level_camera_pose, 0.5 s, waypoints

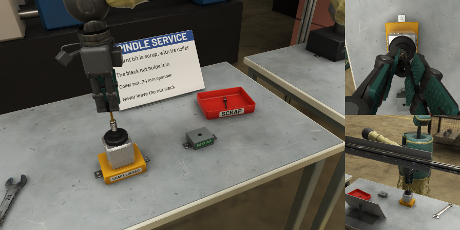R -171 343 550, -1 100 0, -8 0 100, 20. Base. Camera 568, -3 58 82, 100 5 0
R457586387499600500492500600020 B500500500

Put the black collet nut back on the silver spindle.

R457587388499600500492500600000
